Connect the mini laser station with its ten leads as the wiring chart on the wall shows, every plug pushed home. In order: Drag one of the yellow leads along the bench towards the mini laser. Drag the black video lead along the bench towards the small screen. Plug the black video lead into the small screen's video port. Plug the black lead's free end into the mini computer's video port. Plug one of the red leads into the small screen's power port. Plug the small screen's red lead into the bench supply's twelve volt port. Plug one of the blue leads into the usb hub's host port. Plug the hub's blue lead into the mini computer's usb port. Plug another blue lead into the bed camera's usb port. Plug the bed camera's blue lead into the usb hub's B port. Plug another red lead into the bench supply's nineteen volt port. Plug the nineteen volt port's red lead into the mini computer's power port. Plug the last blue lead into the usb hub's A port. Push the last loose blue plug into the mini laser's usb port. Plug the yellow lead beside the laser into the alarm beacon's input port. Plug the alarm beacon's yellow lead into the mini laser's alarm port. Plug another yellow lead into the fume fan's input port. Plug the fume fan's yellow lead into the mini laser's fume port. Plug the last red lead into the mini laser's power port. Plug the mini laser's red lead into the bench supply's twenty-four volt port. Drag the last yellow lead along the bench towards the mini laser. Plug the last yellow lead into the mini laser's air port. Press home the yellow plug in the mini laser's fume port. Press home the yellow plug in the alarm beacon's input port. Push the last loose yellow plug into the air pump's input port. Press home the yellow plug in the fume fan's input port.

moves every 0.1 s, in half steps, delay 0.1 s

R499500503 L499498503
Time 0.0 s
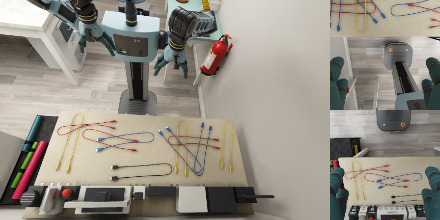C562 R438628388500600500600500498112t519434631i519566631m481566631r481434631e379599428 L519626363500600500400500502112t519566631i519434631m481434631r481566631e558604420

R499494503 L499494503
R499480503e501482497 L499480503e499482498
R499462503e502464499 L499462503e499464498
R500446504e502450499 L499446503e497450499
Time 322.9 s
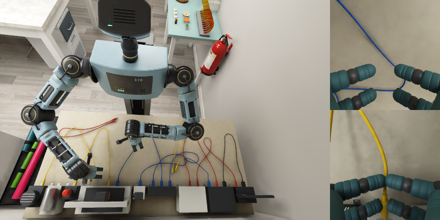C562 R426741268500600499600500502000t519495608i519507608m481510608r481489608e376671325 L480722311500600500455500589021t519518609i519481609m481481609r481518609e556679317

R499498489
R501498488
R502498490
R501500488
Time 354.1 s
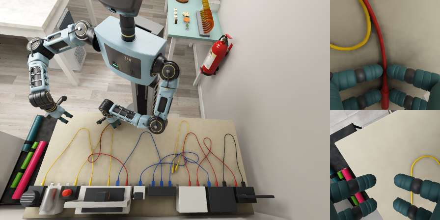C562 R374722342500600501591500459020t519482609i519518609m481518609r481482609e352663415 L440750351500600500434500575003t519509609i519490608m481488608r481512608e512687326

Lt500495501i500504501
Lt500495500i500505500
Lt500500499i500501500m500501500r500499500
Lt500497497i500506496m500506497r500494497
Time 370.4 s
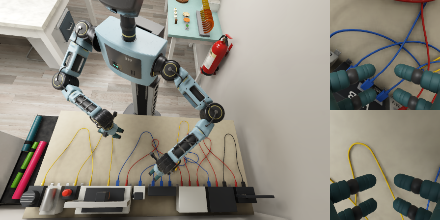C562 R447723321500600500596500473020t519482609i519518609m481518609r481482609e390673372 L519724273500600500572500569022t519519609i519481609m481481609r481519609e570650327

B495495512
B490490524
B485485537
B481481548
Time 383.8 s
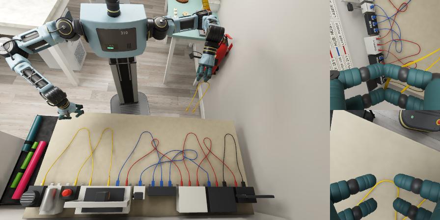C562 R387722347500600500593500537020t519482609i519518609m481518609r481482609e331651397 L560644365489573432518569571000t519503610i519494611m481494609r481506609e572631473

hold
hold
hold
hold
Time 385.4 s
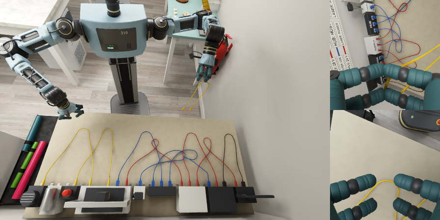C562 R387722347500600500593500537020t519482609i519518609m481518609r481482609e331651397 L560644365489573432518569571000t519503610i519494611m481494609r481506609e572631473

hold
hold
hold
hold
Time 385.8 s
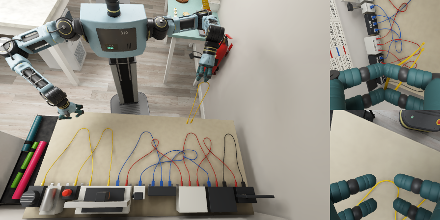C562 R387722347500600500593500537020t519482609i519518609m481518609r481482609e331651397 L560644365489573432518569571000t519503610i519494611m481494609r481506609e572631473

hold
hold
hold
hold
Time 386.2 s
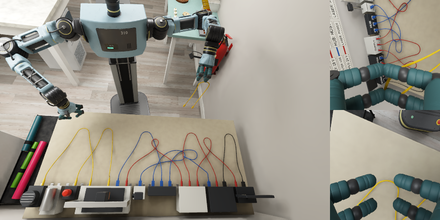C562 R387722347500600500593500537020t519482609i519518609m481518609r481482609e331651397 L560644365489573432518569571000t519503610i519494611m481494609r481506609e572631473

hold
hold
hold
hold
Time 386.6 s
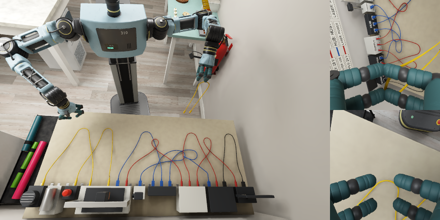C562 R387722347500600500593500537020t519482609i519518609m481518609r481482609e331651397 L560644365489573432518569571000t519503610i519494611m481494609r481506609e572631473

hold
hold
hold
hold
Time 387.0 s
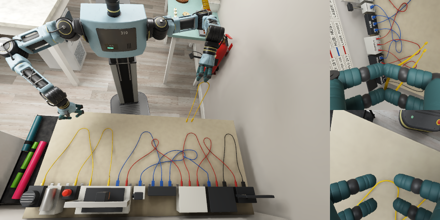C562 R387722347500600500593500537020t519482609i519518609m481518609r481482609e331651397 L560644365489573432518569571000t519503610i519494611m481494609r481506609e572631473

hold
hold
hold
hold
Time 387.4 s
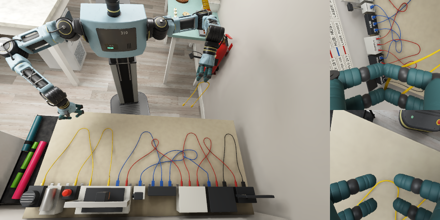C562 R387722347500600500593500537020t519482609i519518609m481518609r481482609e331651397 L560644365489573432518569571000t519503610i519494611m481494609r481506609e572631473

hold
hold
hold
hold
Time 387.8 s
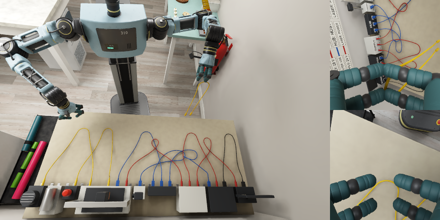C562 R387722347500600500593500537020t519482609i519518609m481518609r481482609e331651397 L560644365489573432518569571000t519503610i519494611m481494609r481506609e572631473

hold
hold
hold
hold
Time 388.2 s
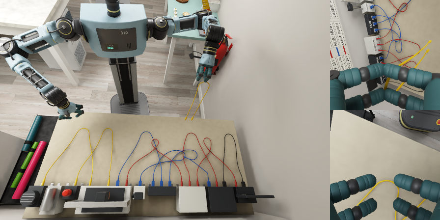C562 R387722347500600500593500537020t519482609i519518609m481518609r481482609e331651397 L560644365489573432518569571000t519503610i519494611m481494609r481506609e572631473

hold
hold
hold
hold
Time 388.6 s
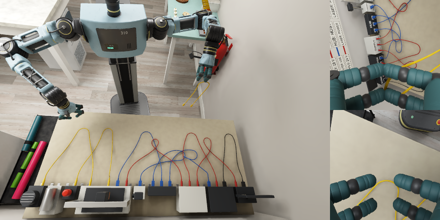C562 R387722347500600500593500537020t519482609i519518609m481518609r481482609e331651397 L560644365489573432518569571000t519503610i519494611m481494609r481506609e572631473

hold
hold
hold
hold
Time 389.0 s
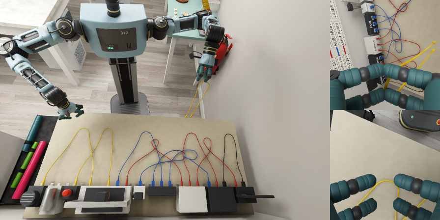C562 R387722347500600500593500537020t519482609i519518609m481518609r481482609e331651397 L560644365489573432518569571000t519503610i519494611m481494609r481506609e572631473

hold
hold
hold
hold
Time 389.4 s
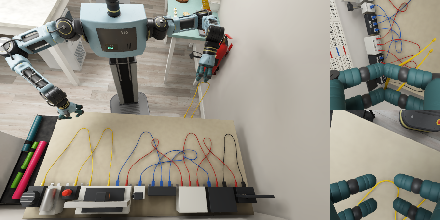C562 R387722347500600500593500537020t519482609i519518609m481518609r481482609e331651397 L560644365489573432518569571000t519503610i519494611m481494609r481506609e572631473

hold
hold
L496498500499500498500
L488498499498502496500
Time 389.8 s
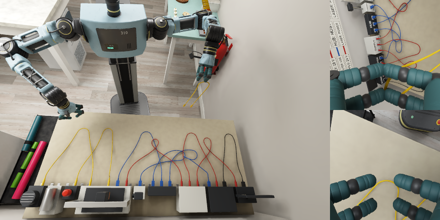C562 R387722347500600500593500537020t519482609i519518609m481518609r481482609e331651397 L560644365489573432518569571000t519503610i519494611m481494609r481506609e572631473

L478500495499506498500
L468500493503508501500
L454500489505512502500
L446498486507514501500
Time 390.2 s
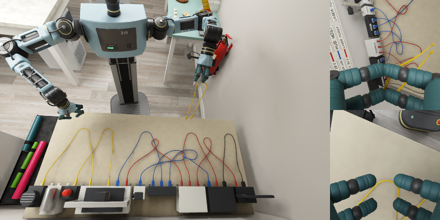C562 R387722347500600500593500537020t519482609i519518609m481518609r481482609e331651397 L555644363487573433521568570000t519503610i519494611m481494609r481506609e573632470

L434500483507518501500
L425500479508520503500
L413502476506524504500
L402500472504526503500
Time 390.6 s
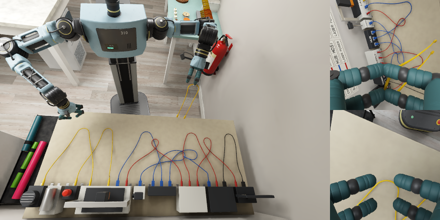C562 R387722347500600500593500537020t519482609i519518609m481518609r481482609e331651397 L544644360480576438527565571000t519503610i519494611m481494609r481506609e575635462

L389500469499530503500
L381502467495532504500e496518411
L373502464490534507500e489522414
L369502464488534508500e485522414
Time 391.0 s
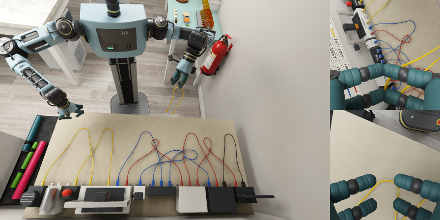C562 R387723347500600500593500537020t519482609i519518609m481518609r481482609e331651397 L525644354468575443538566565000t519503610i519494611m481494609r481506609e575639446

L369502464491536509500
L368502462495536507500
L369504459497536504500
L369504459498534501500
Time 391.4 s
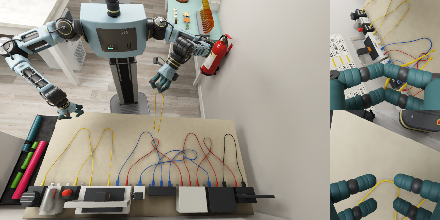C562 R387722347500600500593500537020t519482609i519518609m481518609r481482609e331651397 L501645347453572448548570553000t519503610i519494611m481494609r481506609e571643429

L370506461497534499500
L373510464497532499500
L386518467496530497500e433500422
L401526470496528495500
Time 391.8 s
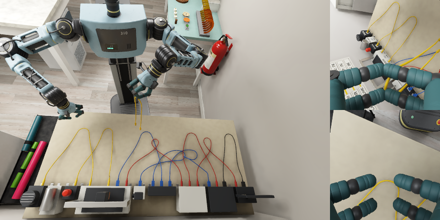C562 R387723347500600500593500537020t519482609i519518609m481518609r481482609e331651397 L476647339443572460560569540000t519503610i519494611m481494609r481506609e557645406

L420534477496526491500
L438542482500524487500
L459550489503520483500
L477558494506518479500
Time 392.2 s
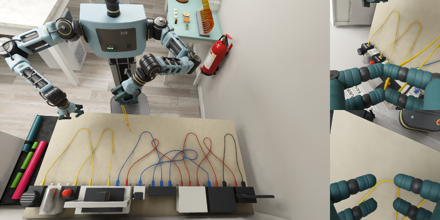C562 R387723347500600500593500537020t519482609i519518609m481518609r481482609e331651397 L463654335443576469570564530000t519503610i519494611m481494609r481506609e547645397

L498566501506514477500
L517574507507512474500
L537582516511508472500
L553588521513506471500
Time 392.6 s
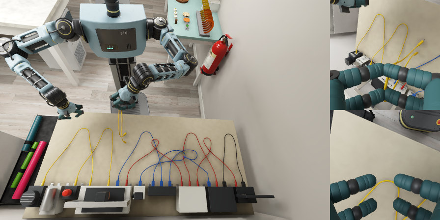C562 R387723347500600500593500537020t519482609i519518609m481518609r481482609e331651397 L465667335453585477581552527000t519503610i519494611m481495609r481506609e545646396

L571592527516504470500
L584594530517504472500
L594596534520502472500e534512528
L598596537522500472500
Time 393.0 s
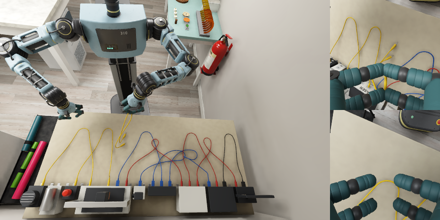C562 R387723347500600500593500537020t519482609i519518609m481518609r481482609e331651397 L476682340466593486588536529000t519503610i519494611m481495609r481506609e548649398

L600594536523500473500
L600594536523500475500
L598592537524500477500
L598592537525500479500
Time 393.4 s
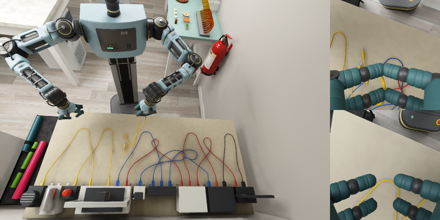C562 R387723347500600500593500537020t519482609i519518609m481518609r481482609e331651397 L494699346481598499593518533000t519503610i519494611m481495609r481506609e554652404

L598594537528500480500
L597594535527500482500
L593596535521500488500
L589594532
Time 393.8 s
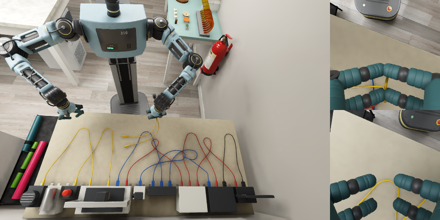C562 R387723347500600500593500537020t519482609i519518609m481518609r481482609e331651397 L511716352492598515594503534000t519503610i519494611m481495609r481506609e556656408

L582590531
L575584530e520512532
L566576526e515512526
L557568521
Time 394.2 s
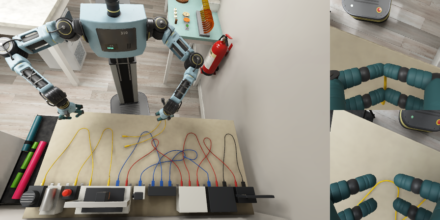C562 R387722347500600500593500537020t519482609i519518609m481518609r481482609e331651397 L525732357493598518594500534000t519503610i519494611m481495609r481506609e560660414

L549560518
L541552516
L533544513
L526536512
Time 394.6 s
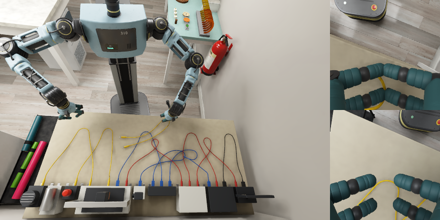C562 R387723347500600500593500537020t519482609i519518609m481518609r481482609e331651397 L534742360493598518594500534000t519503610i519494611m481495609r481506609e562662418

L517526507
L510518506
L504510505500502500500
hold
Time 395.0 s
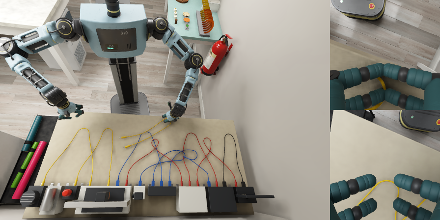C562 R387723347500600500593500537020t519482609i519518609m481518609r481482609e331651397 L537747361493598518594500534000t519503610i519494611m481495609r481506609e562664419

hold
hold
hold
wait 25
R524500508500520500500 Lt500490492
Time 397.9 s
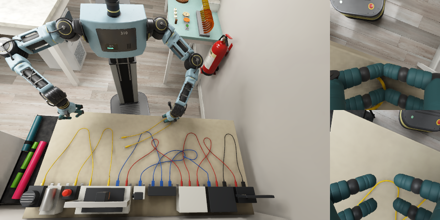C562 R387723347500600500593500537020t519482609i519518609m481518609r481482609e331651397 L537748361493598518594500534000t519503610i519494611m481495609r481506609e561664419

R547504515500540500500 L500494500t500496494i500509490m500507493r500493493
R572506520500560500500e529530464 L501474502t500507498i500497496m500495498r500504498
R587506522500572500500e537536457 L501450502499500498500t500514499i500488498m500487500r500512500
R595506525500580500500 L499422503491500495500t500514500i500487500m500487501r500513501
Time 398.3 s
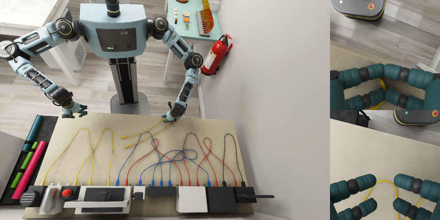C562 R394723349500600500598500518020t519482609i519518609m481518609r481482609e334654394 L537746361493598518594500534000t519505609i519494609m481494608r481506608e562664419

R595506527500584500500 L500402504481500494500m500490501
R595508527500584500500 L498394505473500491500
R595508527499584498500 L498398505471500492500r500502500
R595508525499584498500 L498430505481500494500
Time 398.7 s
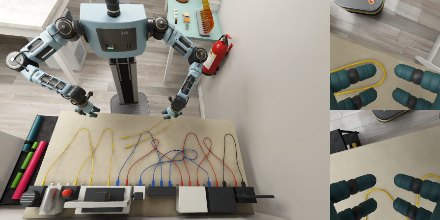C562 R411725353499600500595501469020t519482609i519518609m481518609r481482609e342662387 L537731361497600509594500534021t519519609i519482609m481482609r481518609e567657425

R596508524499584498500
R596508524500584500500 L499490503497500499500
R595508525500582500500 L498498501
R583506524499574498500
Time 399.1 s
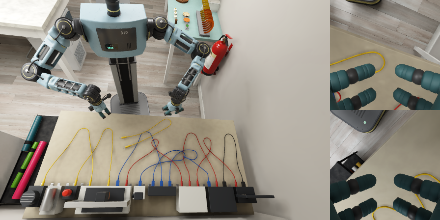C562 R427726357500600501568501427020t519482609i519518609m481518609r481482609e355672381 L537722362500600500594500534022t519519609i519481609m481481609r481519609e570653429

R568504520497560499500e560530486
R543502515497538499500e539516490
hold
R504500503499506498500
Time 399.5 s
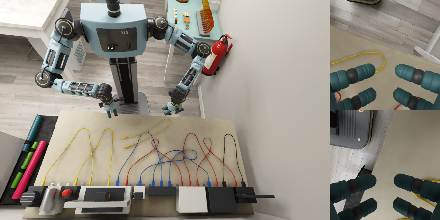C562 R440727361499600500536500407020t519482609i519518609m481518609r481482609e366678378 L537722362500600500594500533022t519519609i519481609m481481609r481519609e570654430

hold
hold
hold
hold
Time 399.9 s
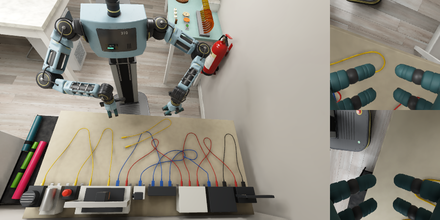C562 R441727361500600500533500406020t519482609i519518609m481518609r481482609e367678378 L537722362500600500594500534022t519519609i519481609m481481609r481519609e570654429

B502501500
B509503500
B519506500
B529510501
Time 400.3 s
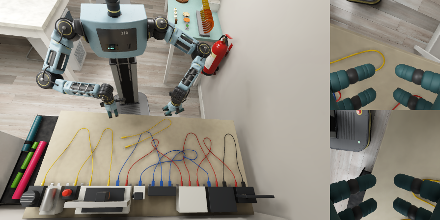C562 R442727359500600499533499406020t519482609i519518609m481518609r481482609e367678377 L538722360500600499594500534022t519519609i519481609m481481609r481519609e571654428

B538513501
B545515501
B550516501
B552517501
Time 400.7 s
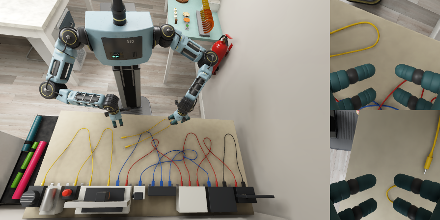C562 R452728343500600500533500406020t519482609i519518609m481518609r481482609e376678362 L548722344500600500594500534022t519519609i519481609m481481609r481519609e579654414

B553517500
B551517500
B548516501
B542514501
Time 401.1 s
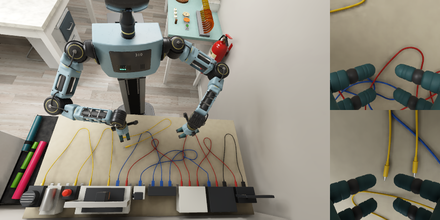C562 R464728322500600500533500406020t519482609i519518609m481518609r481482609e388678342 L560722323500600500594500534022t519519609i519481609m481481609r481519609e591654394

B535512501
R495498504500500500500 B527509500
B517505500
R495498504 B507502500
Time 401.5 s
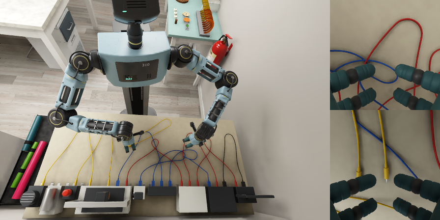C562 R472728309500600500534500406020t519482609i519518609m481518609r481482609e396678327 L568723311500600500594500534022t519519609i519481609m481481609r481519609e600653380

hold
hold
hold
hold
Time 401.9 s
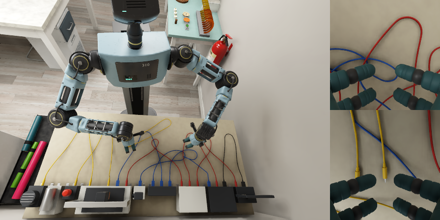C562 R472727310500600500534500406020t519482609i519518609m481518609r481482609e398678326 L568722311500600500594500534022t519519609i519481609m481481609r481519609e601654379

hold
hold
hold
hold
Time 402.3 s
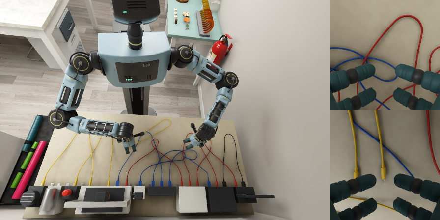C562 R472727309500600500534500406020t519482609i519518609m481518609r481482609e398678326 L568722310500600500594500534022t519519609i519481609m481481609r481519609e601654378

R501526506500498500500t500501499i500498499m500498499r500502499
R504558509500496500500t500503498i500495497m500495497r500505497
R505588511t500501499i500498499m500498499r500502499
R503598512499496498500t500503499i500495498m500495498r500504498
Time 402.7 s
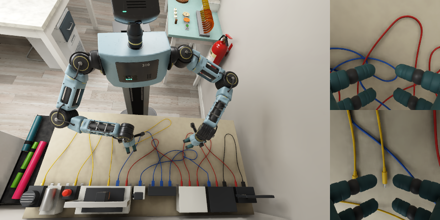C562 R473734310500600500535501406016t519484608i519516608m481516608r481484608e398680326 L568722310500600500594500534022t519519609i519481609m481481609r481519609e601654378

R501592511499496498500t500499502i500501502m500501502r500499502
R499572507
R497544504
hold
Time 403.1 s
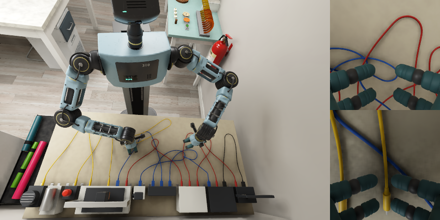C562 R473749311500600500537501407015t519484609i519515609m481515609r481484609e400684330 L568722310500600500594500534022t519519609i519481609m481481609r481519609e601654378

Ri500501500m500501500
hold
Rr500499500
Rt500505500i500496500m500496500r500505500
R498504501
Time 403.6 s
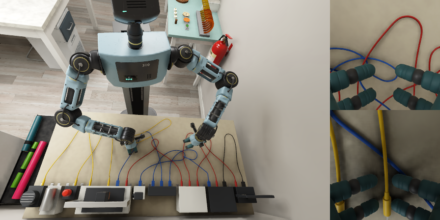C562 R473750311500600500537500407015t519484609i519516609m481515609r481485609e400685330 L568722310500600500594500534022t519519609i519481609m481481609r481519609e600654378

Ri500495500m500495500
R498506501t500504501i500496501m500496501r500504501
Rt500504501i500496501m500501501r500499501
Rt500504501i500496501
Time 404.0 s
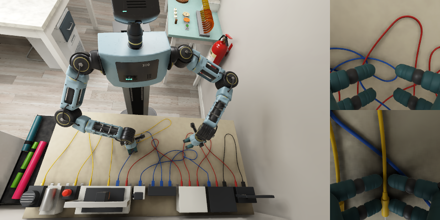C562 R473750311500600500537500407004t519490609i519511609m481512609r481489609e400685330 L568722310500600500594500534022t519519609i519481609m481481609r481519609e600654378

Rt500505500i500495500
R498504501t500505500i500495500
Rt500501500i500499500
R496506502t500502498i500496497m500495498r500504498
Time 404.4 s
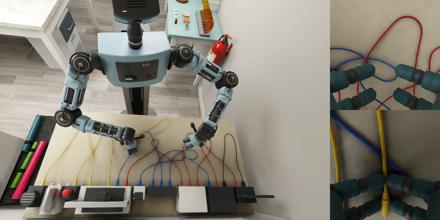C562 R473749311501600500537500407000t519493609i519509609m481513609r481488609e400685330 L568722310500600500594500534022t519519609i519481609m481481609r481519609e600654378

Rt500505496i500492494m500491495r500509495
Rt500507495i500489492m500489493r500511493
hold
hold
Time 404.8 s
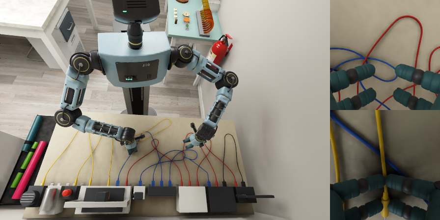C562 R473750311500600500537500407000t519494608i519507608m481511608r481490608e400685330 L568722310500600500594500534022t519519609i519481609m481481609r481519609e600654378

R498464501i500491494
R498428501500496500500
R498396501498478501500
R494390496498458501500
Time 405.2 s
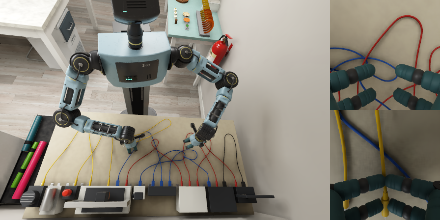C562 R473743311501600500538500408000t519494608i519507608m481510608r481490608e399684330 L568722310500600500594500534022t519519609i519481609m481481609r481519609e601654378

R469398473499438503500
R441416444501426502500
R415452417502418504500
R398484401501416502500
